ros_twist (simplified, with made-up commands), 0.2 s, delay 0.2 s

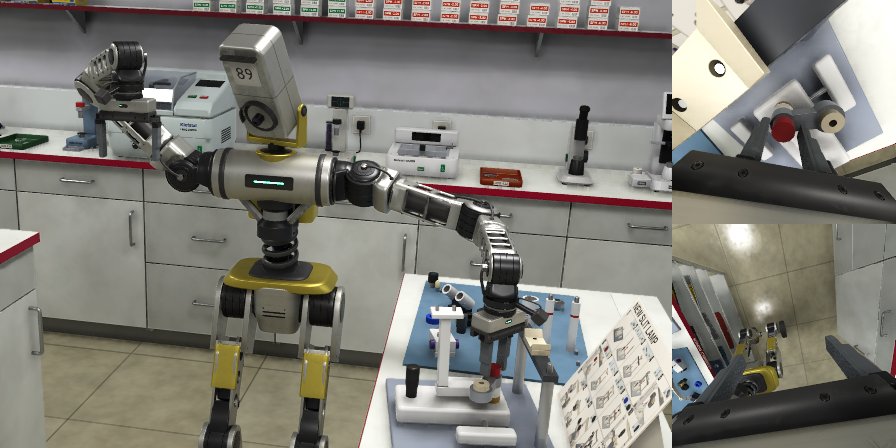R 301 -269 483, 0 0 -100, 0 -100 0, 110. L 437 542 129, 0 -1 -100, 74 -67 0, 39. Base. Camera 1959 425 846, -95 -13 -28, -15 99 4

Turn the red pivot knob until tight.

right_twist: {linear: {x: 0.000, y: 0.000, z: 0.000}, angular: {x: 0.00, y: 0.00, z: 0.00}}
right_gripper: {position: 0.110}
left_twist: {linear: {x: 0.000, y: 0.000, z: 0.000}, angular: {x: -0.01, y: 0.03, z: 2.04}}
left_gripper: {position: 0.039}
cmd_vel: {linear: {x: 0.000, y: 0.000}, angular: {z: 0.00}}
